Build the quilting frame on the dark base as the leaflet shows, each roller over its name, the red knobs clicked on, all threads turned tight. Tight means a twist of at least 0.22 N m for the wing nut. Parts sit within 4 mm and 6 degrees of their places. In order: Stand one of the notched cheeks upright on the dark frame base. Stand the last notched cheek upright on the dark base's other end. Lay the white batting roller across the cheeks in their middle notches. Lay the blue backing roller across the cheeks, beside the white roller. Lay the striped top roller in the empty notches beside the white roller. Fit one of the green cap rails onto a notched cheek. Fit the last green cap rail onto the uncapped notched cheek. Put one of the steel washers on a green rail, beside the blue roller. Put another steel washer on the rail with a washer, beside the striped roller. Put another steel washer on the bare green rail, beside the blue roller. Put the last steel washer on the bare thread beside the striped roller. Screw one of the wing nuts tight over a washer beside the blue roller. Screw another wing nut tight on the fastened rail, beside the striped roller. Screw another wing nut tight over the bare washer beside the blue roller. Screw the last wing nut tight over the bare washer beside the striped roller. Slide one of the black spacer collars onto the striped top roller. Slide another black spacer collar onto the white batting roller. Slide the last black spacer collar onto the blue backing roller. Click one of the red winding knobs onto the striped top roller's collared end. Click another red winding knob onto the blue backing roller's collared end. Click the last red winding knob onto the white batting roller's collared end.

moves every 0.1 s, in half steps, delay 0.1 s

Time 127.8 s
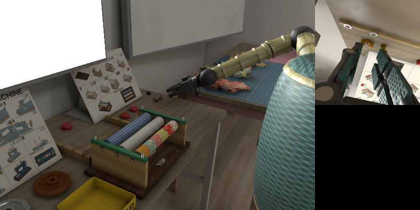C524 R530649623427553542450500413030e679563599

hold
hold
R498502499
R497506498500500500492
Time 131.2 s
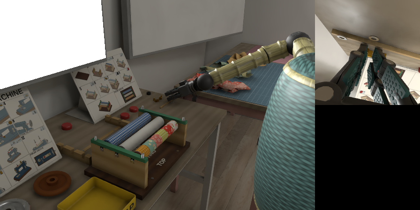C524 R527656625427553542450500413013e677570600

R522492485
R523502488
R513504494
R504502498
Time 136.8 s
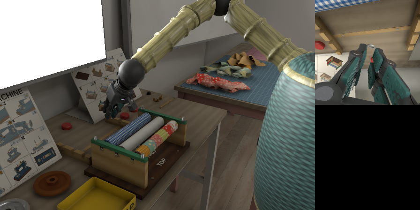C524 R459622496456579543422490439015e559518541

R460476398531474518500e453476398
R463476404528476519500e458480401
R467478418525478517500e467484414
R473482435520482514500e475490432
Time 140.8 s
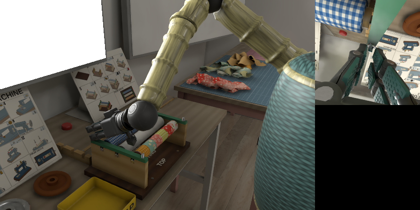C524 R454623463430553549442500418015e546515510

R500500500500500500511
hold
hold
hold
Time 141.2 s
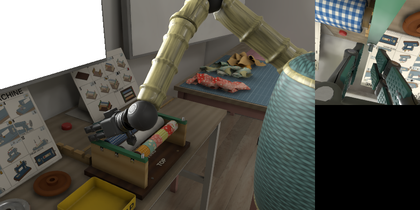C524 R454623463430553549442500418026e546515510

R502490501
R502472501e513488510
R506460513495498493500e527480532
R513458533489498482500e544476563
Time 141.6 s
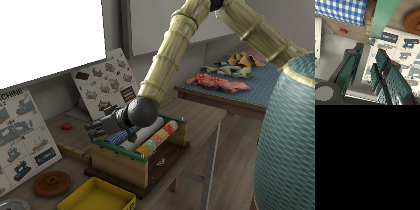C524 R455618464431555548443501418026e549512513

R527464557483498474500e559480590
R541478580479496469500e572488611
R551490592479496469504e578498620
R558498599480496470500e581508619
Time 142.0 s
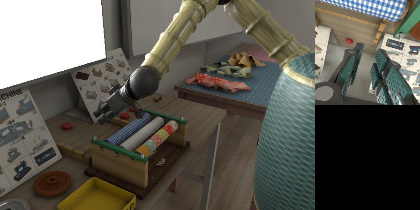C524 R462613477442572539445501417026e559509529

R562504601481496468500e582516613
R562504601483498469497e583522604
R562504601482498471500e581530598
R563506599480498470500e581536591
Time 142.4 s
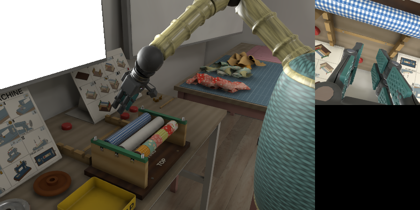C524 R477614501461589525447501415027e582514559

R562506601483498469500e579538583
R559508602482496471500e574544576
R556512602485496475503e572544567
R555514604489498480500e571542560
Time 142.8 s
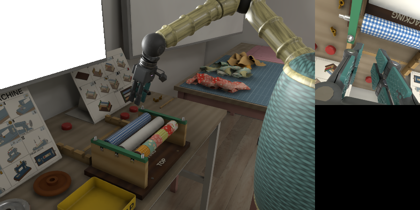C524 R490615524480597512450500413030e599523576

R551516604492498486500e571538553
R548520604495496493500e574536548
R545524605500496500500e580534542
R542526606505498507500e586534539
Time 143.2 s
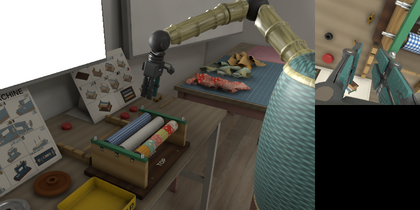C524 R501620547485599507453499412030e616531587

R541526605509498517500e592536537
R538528606512496523500e600540535
R538530606514496527500e605544531
R539530604515498530500e609552527
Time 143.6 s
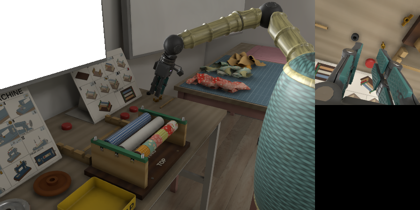C524 R509626570470594514455498411030e638540595

R542528603515498530500e610558522
R542528603515498530500e608562517
R542528603515498530500e605566510
R543528601515496530500e604572505
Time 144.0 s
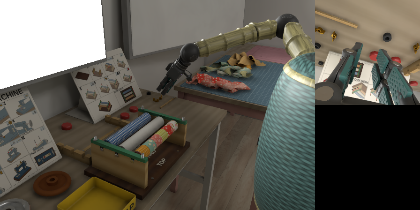C524 R518633594449583523457498410030e662553600

R544528600515496530500e602572499
R545528601513498529500e596570494
R547528602514498527500e588566489
R545528601514498527500e582562486
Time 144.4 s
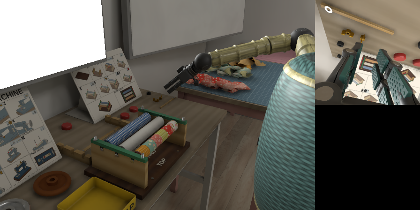C524 R529640616433568529460499409030e683568599

R542526591513498526500
R535526578510498522500
R524528554507498516500
R509532524505500507500
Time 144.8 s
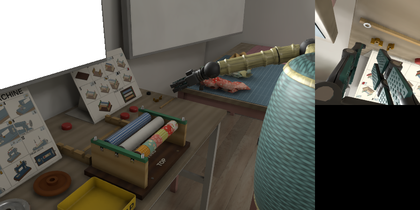C524 R536646633422554532462499408030e694578596

R501526505
hold
hold
hold
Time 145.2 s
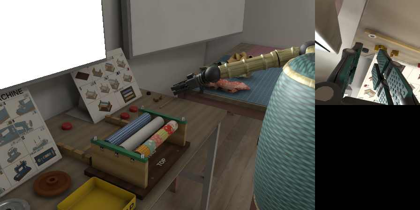C524 R537650634422553533461500408030e694579596

R498500499
hold
hold
R499498497
hold
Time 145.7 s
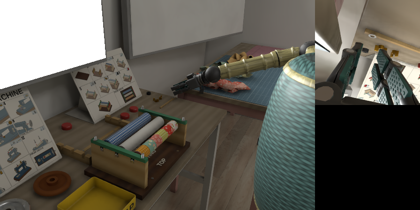C524 R537650634422553533461500408030e693579596

hold
hold
R498500499
R496504500
R495508501500500500492
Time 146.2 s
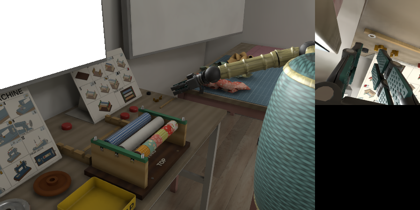C524 R536650634422553533461500408030e693579597

R495508501
R495506501
R496506502
R496508502
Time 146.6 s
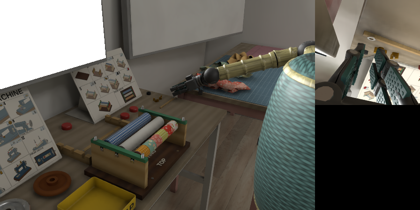C524 R535652634422553533461500408022e691579597

R496508502
R496508500
R496508500
R496506502
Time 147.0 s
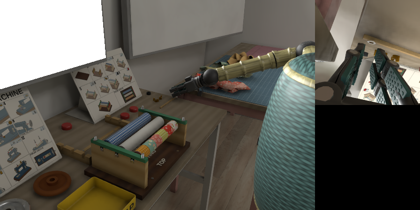C524 R534654635422553533461500408022e690580598

R497506501
R497506501
R497506501
R497504501
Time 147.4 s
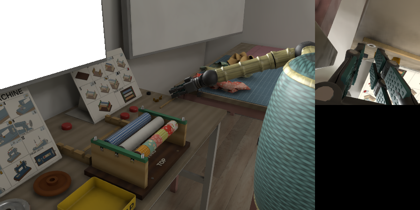C524 R534656635422553533461500408022e689580598

R497504501
R500498500
hold
hold
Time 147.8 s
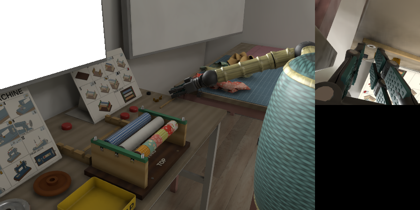C524 R534656636422553533461500408022e689580598

R499498497
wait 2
R500502500
R500502500500500500491
hold
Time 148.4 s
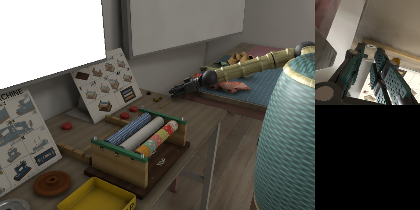C524 R534656635422553533461500408022e689580598

hold
R500502500
hold
hold
R500484496
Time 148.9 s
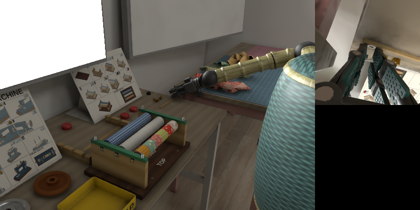C524 R534656635422553533461500408015e689580598

R498468487499500497500
R490464462494502490500
R482468432492502482500
R480472407489502475500
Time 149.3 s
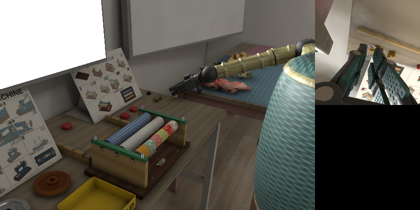C524 R532649628426559532460499408015e687574598

R477472392487502471500e454450508
R476470386485502470500e438446508
R477472385484504468500e429438507
R477472385484504468500e419434504
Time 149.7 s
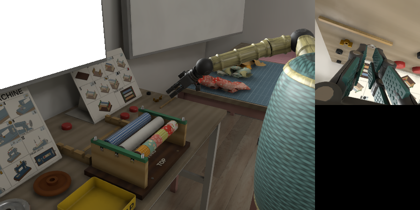C524 R527643604442577526458499409015e675563600

R475470384486502469500e408430499
R475470384485502470500e404432495
R475468384485502470500e402428489
R476468386485504470500e398434484
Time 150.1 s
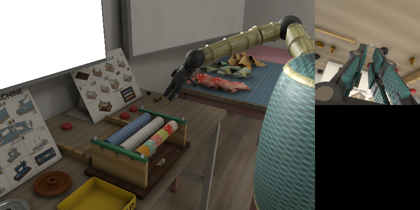C524 R523636579461590518456499410015e655548598

R475466384485504470500e396438479
R474464385486502473500e401444475
R473460387488502477500e405448472
R475462388492502482500e411452469
